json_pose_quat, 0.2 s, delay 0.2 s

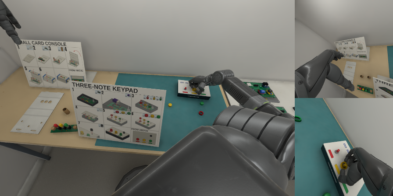R 310 -597 37, -1 -1 -100, 99 -13 -1, 16, tips 17 25 107, 17 68 108, 7 44 72, -10 40 62, -21 39 56. L 601 58 467, 0 0 -100, -100 0 0, 96, tips 15 12 123, 21 -106 124, 4 -106 125, -13 -107 122, -28 -104 102. Base. Head -35 52. Camera 54 -46 644, 50 -35 -79, -57 -82 0
{"right": {"position": [0.310, -0.597, 0.037], "rotation": [0.000, 0.752, 0.659, -0.005], "gripper": 0.016, "thumb": [0.017, 0.025, 0.107], "index": [0.017, 0.068, 0.108], "middle": [0.007, 0.044, 0.072], "ring": [-0.010, 0.040, 0.062], "little": [-0.021, 0.039, 0.056]}, "left": {"position": [0.601, 0.058, 0.467], "rotation": [0.003, -0.707, 0.707, 0.000], "gripper": 0.096, "thumb": [0.015, 0.012, 0.123], "index": [0.021, -0.106, 0.124], "middle": [0.004, -0.106, 0.125], "ring": [-0.013, -0.107, 0.122], "little": [-0.028, -0.104, 0.102]}, "base": [0.000, 0.000, 0.000], "head": [-0.612, 0.912]}

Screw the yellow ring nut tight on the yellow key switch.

{"right": {"position": [0.312, -0.597, 0.038], "rotation": [0.002, 0.647, 0.762, 0.002], "middle": [0.007, 0.044, 0.073], "ring": [-0.010, 0.039, 0.066], "little": [-0.021, 0.039, 0.059]}, "left": {"position": [0.602, 0.059, 0.467]}}
